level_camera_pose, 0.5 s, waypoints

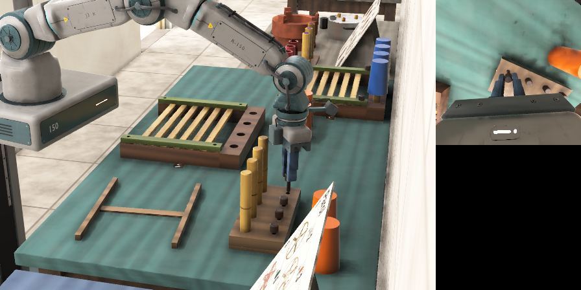R 156 683 1430, 0 100 -1, 28 -1 -96, 17. Base. Camera 1542, 0 40 92, 100 0 0
R539671608500600499528499404017 B500500500

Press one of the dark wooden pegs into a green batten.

R533644615500600499528499404000
